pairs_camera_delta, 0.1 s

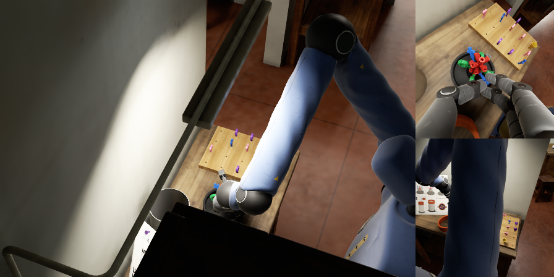R 78 191 1883, 7 17 98, 95 -32 -1, 0, tips 0 -6 174, 15 9 178, -15 2 175. Camera 1655, 2 -63 -78

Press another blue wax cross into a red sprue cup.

position x=+0 y=+0 z=+0 rotation rx=+0.0 ry=+0.1 rz=+0.0 grip=+1 thumb thumb_x=+0 thumb_y=+14 thumb_z=-9 index index_x=+0 index_y=-15 index_z=-7 middle middle_x=+0 middle_y=-9 middle_z=-5
